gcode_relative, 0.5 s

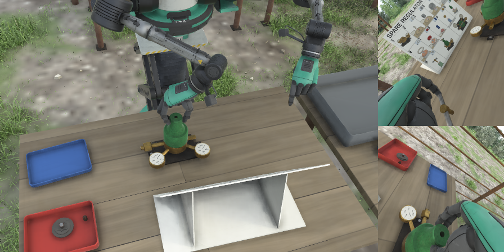R 527 -125 161, 0 0 -100, -26 -97 0, 32, tips 14 22 124, 24 69 125, 6 70 125, -10 43 56, -22 42 51. L 504 288 142, -1 0 -100, -82 58 1, 43, tips 15 -8 125, 15 -85 125, 6 -45 63, -10 -43 56, -22 -42 51. Base. Camera 1217 -322 982, -61 21 -76, 29 96 4

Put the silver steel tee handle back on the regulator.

T1 G91 G1 X-1.0 Y-1.1 Z-0.5 A0.2 B0.3 C13.8 S35.5
T1 M100 (thumb) -4.2 -21.2 5.1
T1 M100 (index) 1.1 12.6 2.9
T1 M100 (middle) 0.2 9.9 2.8
T2 G91 G1 X0.0 Y0.0 Z0.0 A0.0 B0.0 C0.0 S27.5
